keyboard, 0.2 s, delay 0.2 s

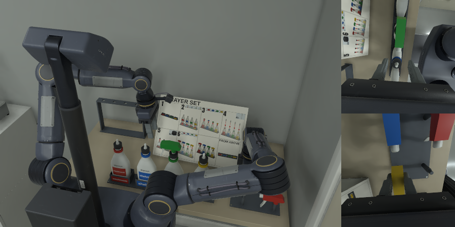R 311 960 911, 0 100 0, -25 0 -97, 24. L -74 735 944, 13 99 -3, -23 0 -97, 46. Base. Camera 1891, 0 57 82, 100 1 0

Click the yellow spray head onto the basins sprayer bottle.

R> d1 r9 x23
